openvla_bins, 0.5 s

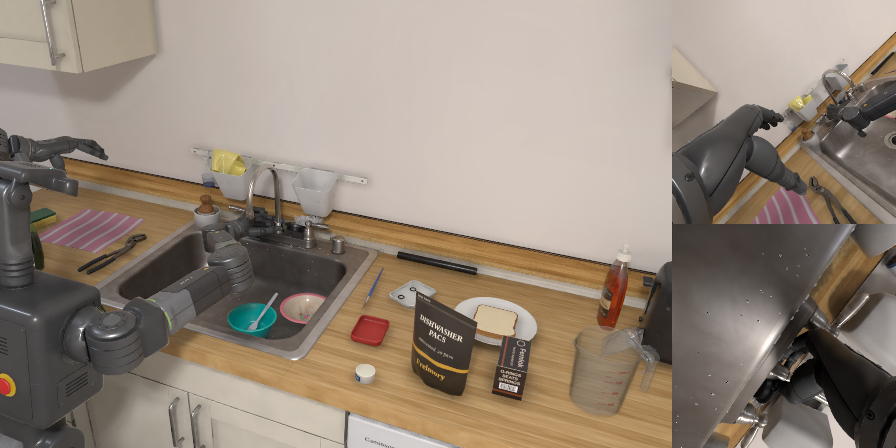R -182 3 1824, 96 -2 29, -27 -44 86, 21, tips 15 25 124, 24 63 126, 6 60 125, -10 41 57, -21 41 52. L -640 -134 1527, 39 59 71, -63 73 -27, 96, tips 15 12 123, 21 -106 124, 4 -106 125, -13 -107 122, -28 -104 102. Base. Camera 865, 2 -90 -45

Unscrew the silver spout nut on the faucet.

128 129 126 130 75 102 15 128 127 129 128 128 127 128 128 128 127 130 127 128 129 127 128 128 128 128 128 128 255 128 128 128 128 128 128 128 128 128 128 128 128 128 128 128 128 128 128
